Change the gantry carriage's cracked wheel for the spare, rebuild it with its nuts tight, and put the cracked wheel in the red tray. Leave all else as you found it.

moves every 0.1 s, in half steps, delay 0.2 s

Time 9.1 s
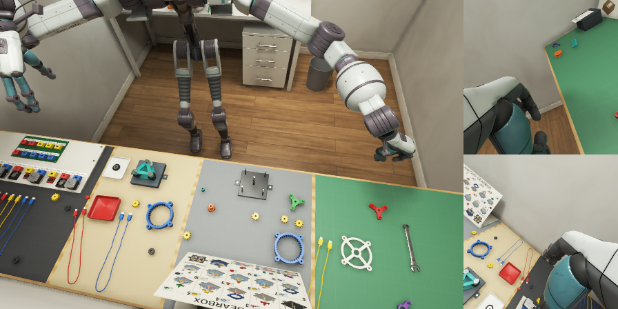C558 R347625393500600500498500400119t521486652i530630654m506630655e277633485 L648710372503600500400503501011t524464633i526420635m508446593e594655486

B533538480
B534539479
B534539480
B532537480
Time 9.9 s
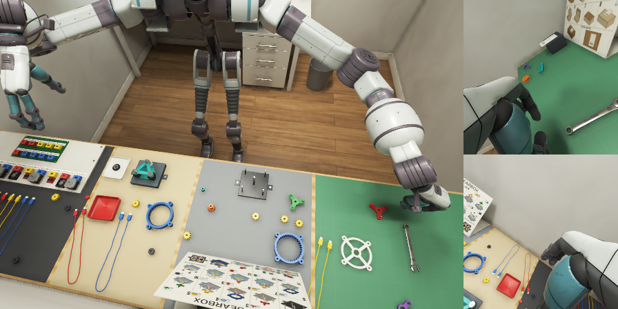C558 R360624377500600500487500401119t521486652i530630654m506630655e300633475 L656711322503600500401503512011t524464633i526420635m508446593e615655441

B521524487
B517520490
B512515492
B508510495
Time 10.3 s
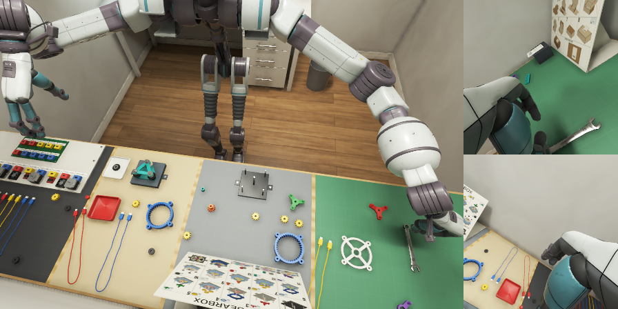C558 R364625369500600500483500401119t521486652i530630654m506630655e308633471 L658711302503600500401503516011t524464633i526420635m508446593e621655423

hold
hold
hold
hold
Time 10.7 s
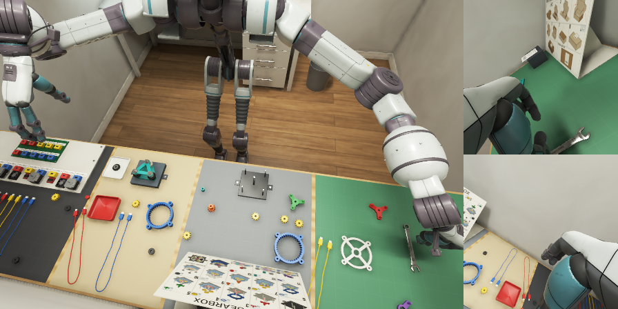C558 R365624367500600500481500402119t521486652i530630654m506630655e312633469 L658711294503600500402503518011t524464633i526420635m508446593e624655416

hold
hold
hold
hold
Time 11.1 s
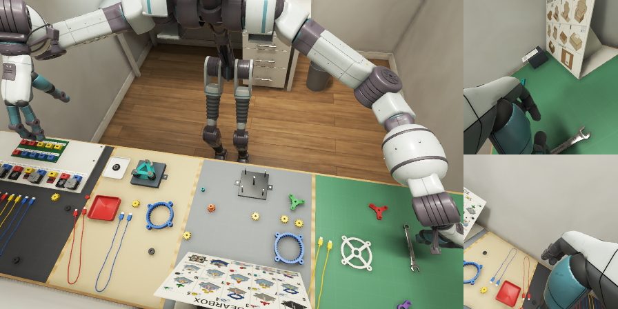C558 R365624368500600500481500402119t521486652i530630654m506630655e311633469 L658710295503600500402503518011t524464633i526420635m508446593e624655416

hold
hold
hold
L501528502
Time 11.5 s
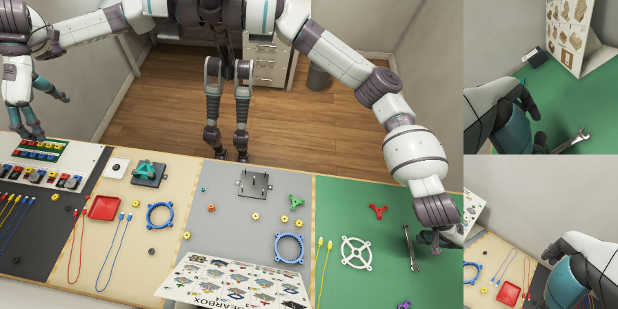C558 R365624367500600500481500402119t521486652i530630654m506630655e311633469 L658710295503600500402503518011t524464633i526420635m508446593e624655416

L501558502500498500500
L501590504500496500500
L501600504498496501500
L501594504500496500500
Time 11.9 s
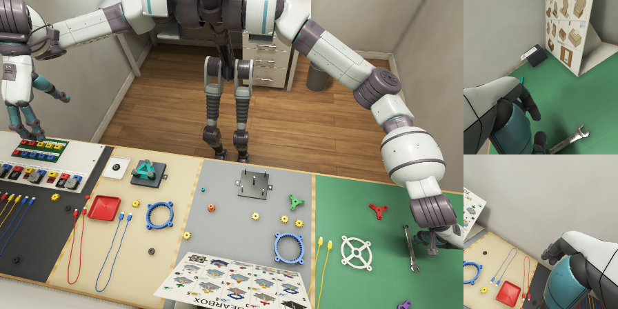C558 R365624367500600500481500402119t521486652i530630654m506630655e311633469 L658716295503600500402503517011t524464633i526420635m508446593e623657416

L501572504499496498500
L500540503
hold
hold
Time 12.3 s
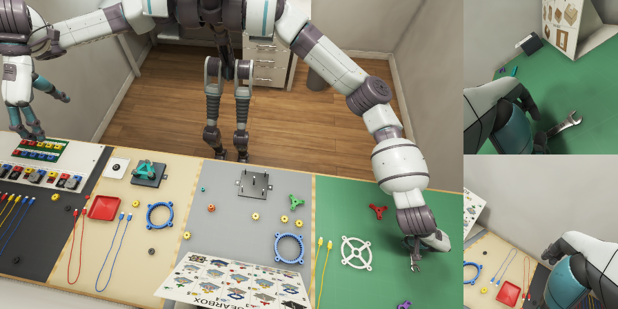C558 R365624367500600500481500402119t521486652i530630654m506630655e311633469 L658734296503600500401503515011t524464633i526420635m508446593e619665415

hold
hold
L500506497
L500510497
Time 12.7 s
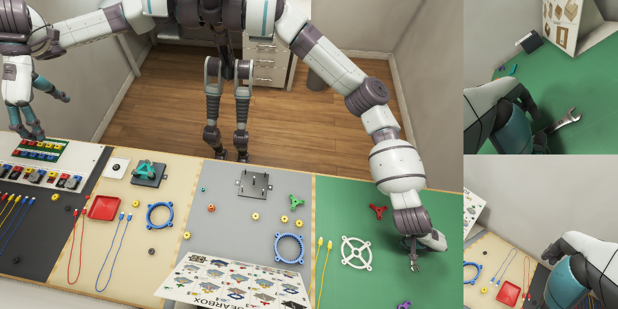C558 R365624367500600500481500402119t521486652i530630654m506630655e311633469 L658736296503600499401503514011t524464633i526420635m508446593e618665415

L500512500
L500512500
L500512500
L500512500e499498496
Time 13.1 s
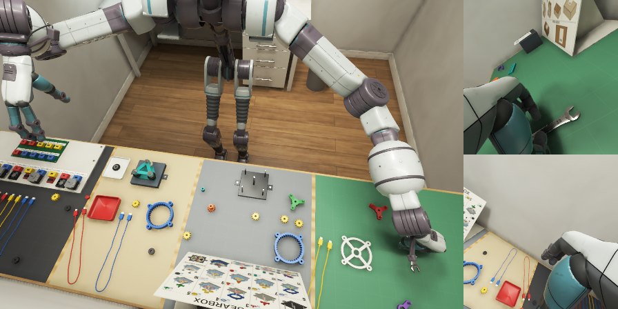C558 R365624367500600500481500402119t521486652i530630654m506630655e311633469 L659738296503600499401503514011t524464633i526420635m508446593e618666415

L500512500
L500510500
L500512500
L500512500
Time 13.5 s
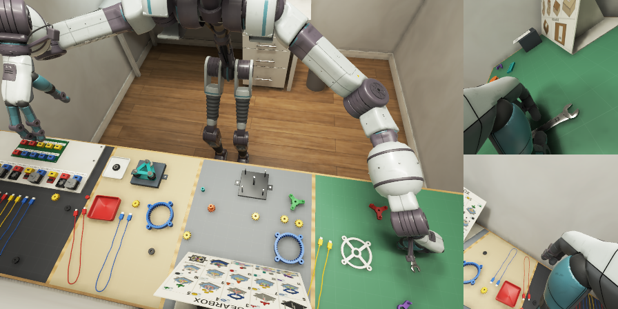C558 R365624367500600500481500402119t521486652i530630654m506630655e311633469 L659740296503600499401503514011t524464633i526420635m508446593e617666414

L500512500
L500500500
hold
Li499499500
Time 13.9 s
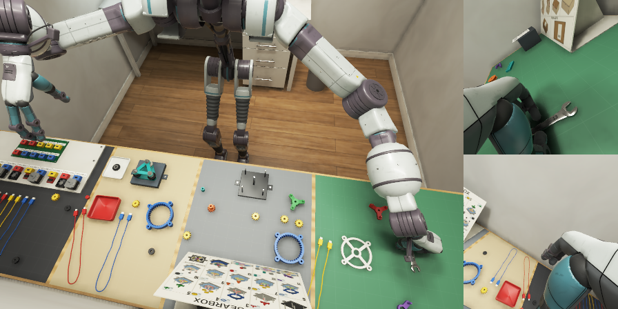C558 R365624367500600500481500402119t521486652i530630654m506630655e311633469 L659742296503600499401503514011t524464633i526420635m508446593e617667414

hold
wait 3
Lt500496500i501504500
L500502500t500495500
L500504500i501505500
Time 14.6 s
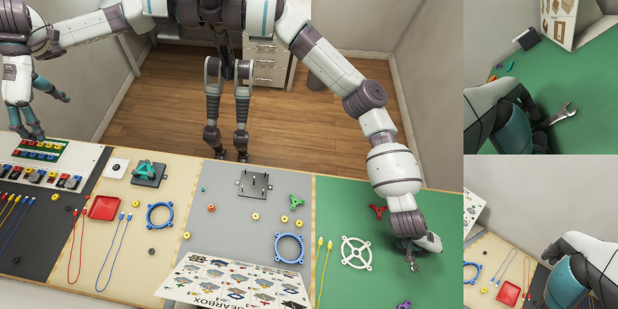C558 R365624367500600500481500402119t521486652i530630654m506630655e311633469 L658741296503600499401503514012t524464633i526419635m508446593e617667414

Li500504500
L500506500i500504500
Lt500498500i500504500
L500504500t500497501i501504501
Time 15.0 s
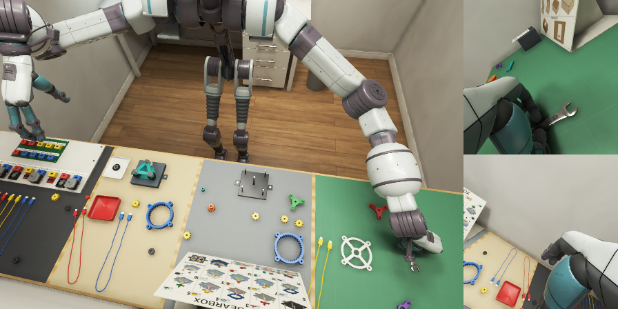C558 R365624367500600500481500402119t521486652i530630654m506630655e311633469 L658742296503600499401503514004t524460633i527424635m508446593e617667414

Li501504501
Lt500496500i500504500
Lt500499499i500501499
Lt500497498i500502498m500500498
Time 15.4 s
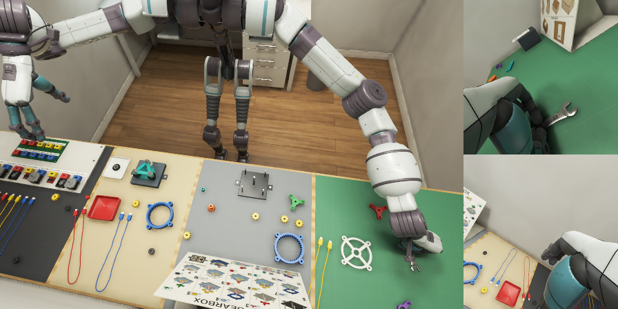C558 R365624367500600500481500402119t521486652i530630654m506630655e311633469 L658741296503600499401503514001t524458633i527428635m508446593e617667414

Lm500500496
Li500504499
L500502500m500500496
hold
hold
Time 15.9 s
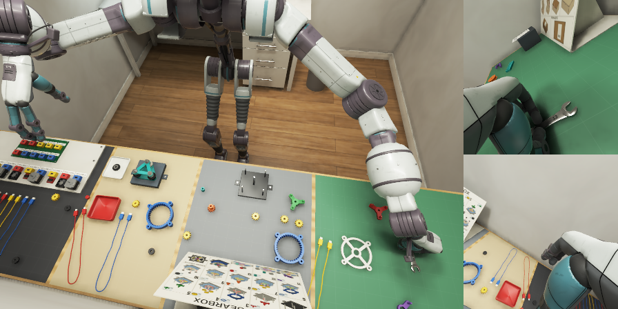C558 R365624367500600500481500402119t521486652i530630654m506630655e311633469 L658742296503600499401503514000t524457633i527429635m508446589e617667414

L500502500
L500494500
L500486500
L500474500
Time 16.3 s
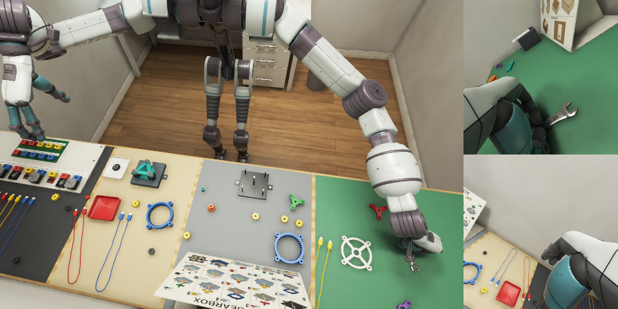C558 R365624367500600500481500402119t521486652i530630654m506630655e311633469 L659741296503600499401503514000t524457633i527429635m508446587e617667414

L500462500
L499438498
L500414500
L500398500
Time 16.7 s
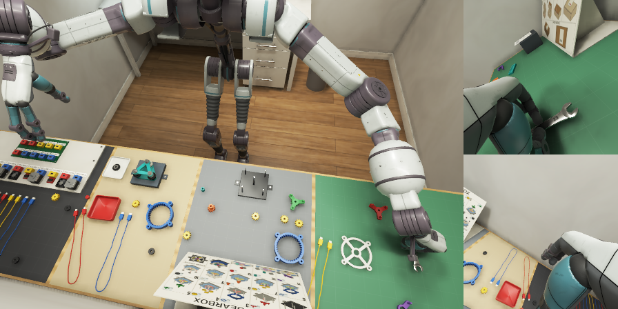C558 R365624367500600500481500402119t521486652i530630654m506630655e311633469 L659736296504600499401504514000t524457633i527430635m508446587e618665415

L496398501
L483408504501504502500e523462512
L464424509501510502500e526466520
L443452518501516502500e531476532
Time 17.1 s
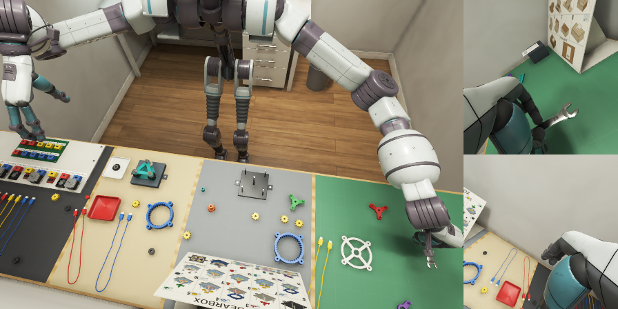C558 R365624367500600500481500402119t521486652i530630654m506630655e311633469 L658715296504600499401504514000t524457633i527430635m508446587e623659417

L422476525501520502500
L406492530501526502500
L396496530501528502500
L390500533503528503500
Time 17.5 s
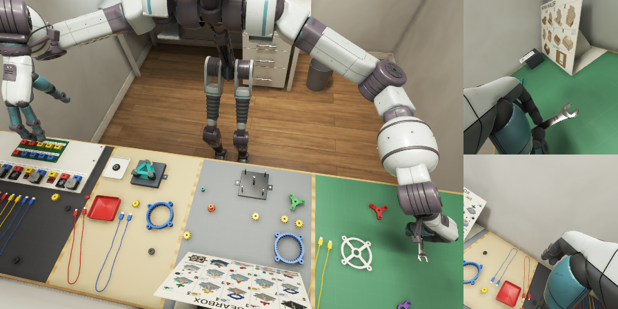C558 R365625367500600500481500402119t521486652i530630654m506630655e311634469 L645706300504600499404504526000t524457633i527430635m508446587e629654422

L388502534503528503500e518486529
L388502534503530503500e516484523
L388502534501530504500
L388504534501530504500
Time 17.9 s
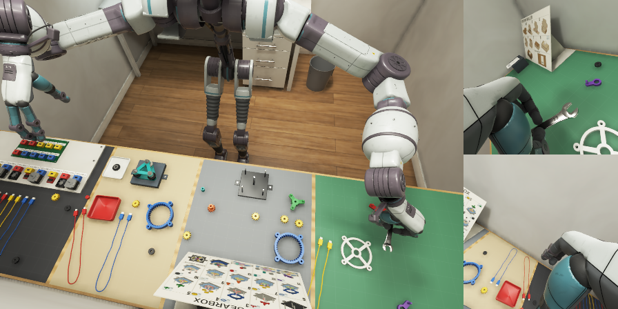C558 R365624367500600500481500402119t521486652i530630654m506630655e311634469 L623706307503600499411504545000t524457633i527430635m508446587e633652430

L390502533501530502500
L388502534501530502500
L388504534503528503500
L387502532503528503500e496506495
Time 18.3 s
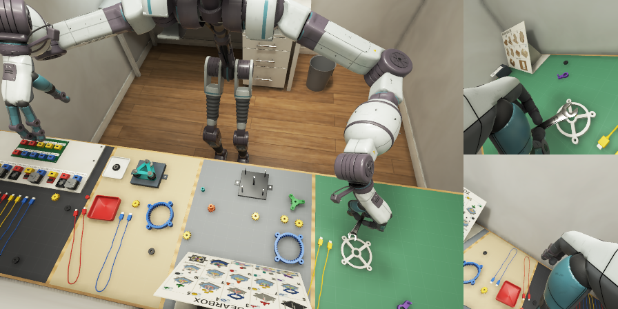C558 R365624367500600500481500402119t521486652i530630654m506630655e311633469 L600706314503600498422503563000t524457633i527430635m508446587e635650433

L387502532503530503500
L390500533501530502500
L390500533501530502500
L390500533500528503500
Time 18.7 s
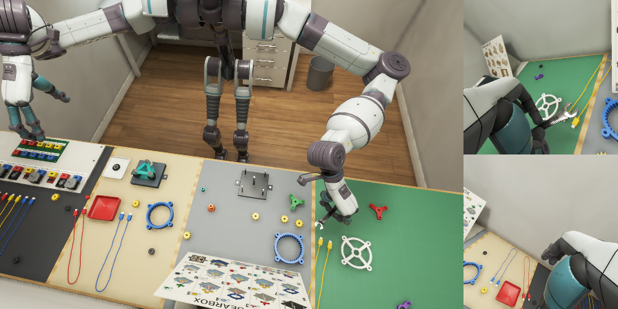C558 R365624367500600500481500402119t521486652i530630654m506630655e311633469 L577706321502600499437502577000t524457633i527430635m508446587e634652432

L390500533500528503500
L390500533501528502500e477526475
L388500534501530502500e473526470
L390500533501530502500e469530468
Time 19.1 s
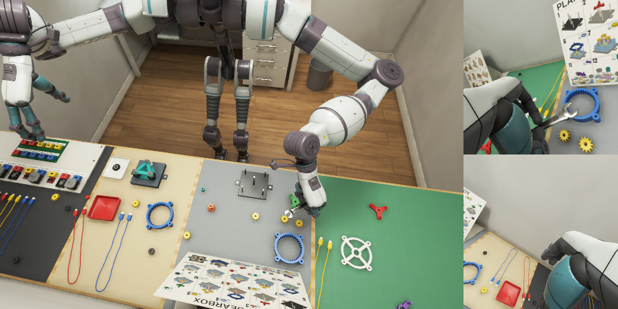C558 R365624367500600500481500402119t521486652i530630654m506630655e311633469 L558706327501600498451502587000t524457633i527430635m508446587e631658429

L391502534501530502500e465536469
L390498533501528502500e461536465
L390500533503528503500e457536463
L390500533503530500500e453536461
